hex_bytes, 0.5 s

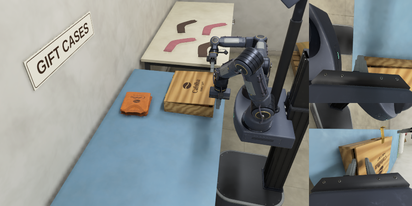R 362 1006 1644, -15 67 -72, -21 -74 -64, 27. L 321 978 1213, 0 100 1, -97 -1 25, 0. Base. Camera 1113, -3 61 79, 100 5 0

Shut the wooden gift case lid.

7FD7DD81D800800800C21800800800800800800FFF800800800
